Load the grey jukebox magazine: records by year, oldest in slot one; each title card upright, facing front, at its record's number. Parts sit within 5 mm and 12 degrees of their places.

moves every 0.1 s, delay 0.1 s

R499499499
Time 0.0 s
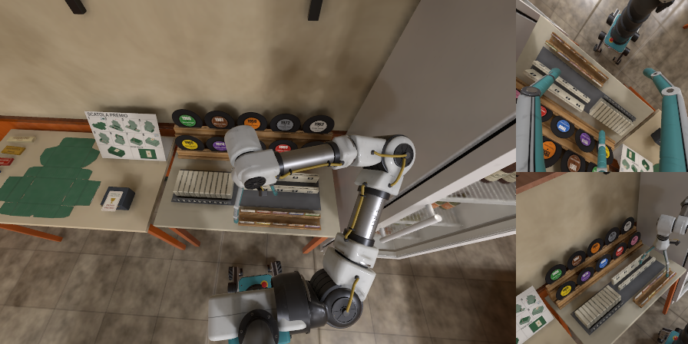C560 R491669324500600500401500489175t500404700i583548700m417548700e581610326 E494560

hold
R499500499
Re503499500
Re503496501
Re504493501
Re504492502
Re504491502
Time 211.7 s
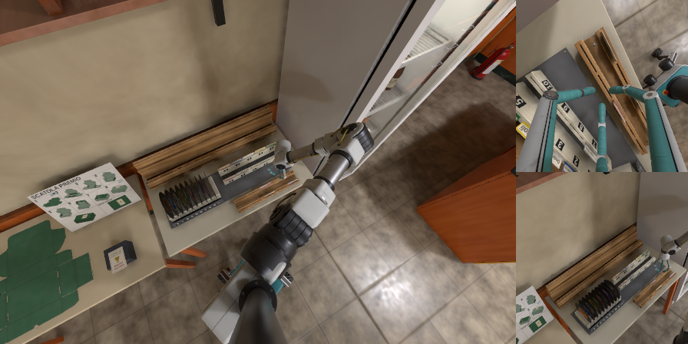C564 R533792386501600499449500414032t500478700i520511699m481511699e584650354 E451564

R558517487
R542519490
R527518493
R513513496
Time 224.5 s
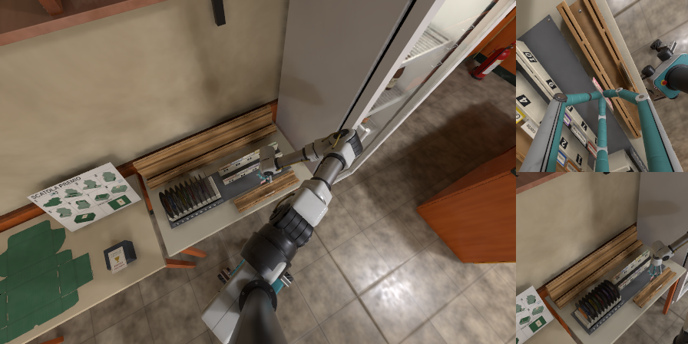C564 R511789381501600500449501414000t500495698i507504698m496503699e580662357 E451564

R506493565499499496500
R506506564500499496500
R505520553500500496500
R504530539
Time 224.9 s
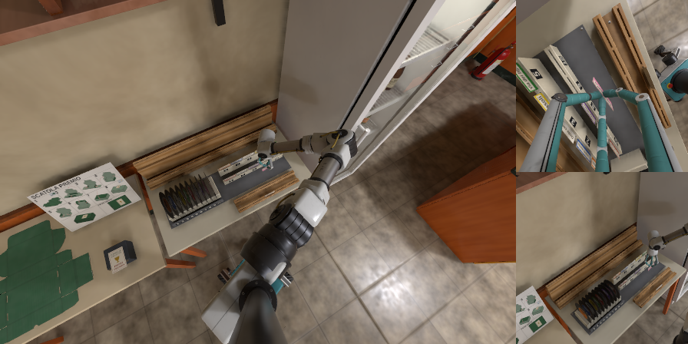C564 R513785400505600499450502413000t500495698i507504698m496503699e577667358 E451564

R503531523
R502526511
R501516504501500499500
hold
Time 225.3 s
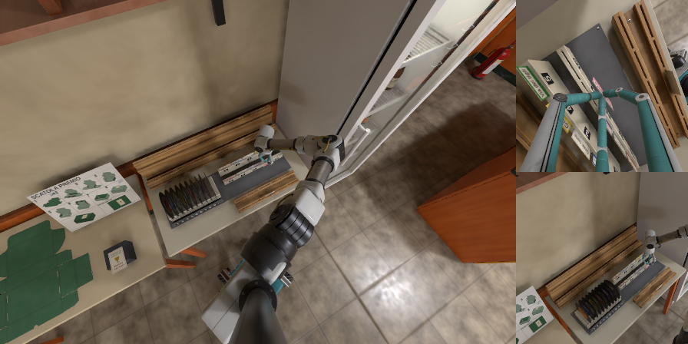C564 R514795410508600498450502414000t500495698i507504698m496503699e571677359 E451564

R500502499
hold
hold
hold
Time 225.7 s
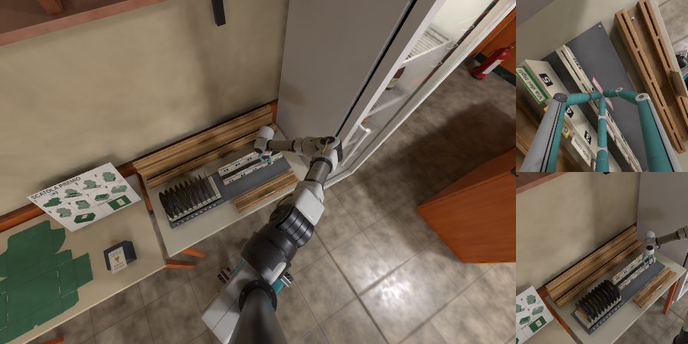C564 R514797411508600499450503414000t500495698i507504698m496503699e570679359 E451564

hold
R498499502501501500500e496501502
R495500507501502500500
R492500513501504501500
R490501517500505501500
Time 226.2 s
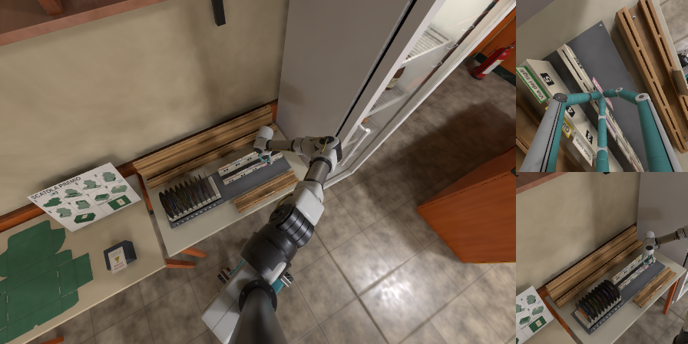C564 R513797412508600500449504414000t500495698i507504698m496503699e569679360 E451564

R489501518
R491501516500503500500
R493503511
R496505505501501500500
